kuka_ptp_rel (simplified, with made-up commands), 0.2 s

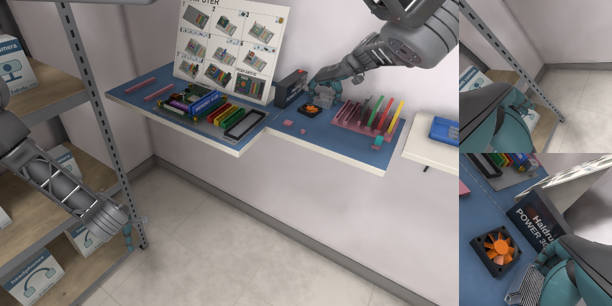R joints 11 51 -26 68 97 -44 -95, 508 -458 905, 26 -14 -96, 44 90 -1, 59, tips 15 9 125, 24 83 125, 6 84 125, -10 41 66. L joints -9 7 -83 44 -48 -63 145, 75 111 632, -1 0 -100, -88 -48 1, 96, tips 15 12 123, 21 -106 124, 4 -106 125, -13 -107 122. Torso joints 577. Camera -371 -267 1364, 76 11 -64, 15 -99 0

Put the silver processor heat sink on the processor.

R: GRIP(51.5)
R: SET_index({index_x 0.0, index_y -1.1, index_z 0.0})
R: SET_middle({middle_x 0.0, middle_y -3.3, middle_z 0.0})
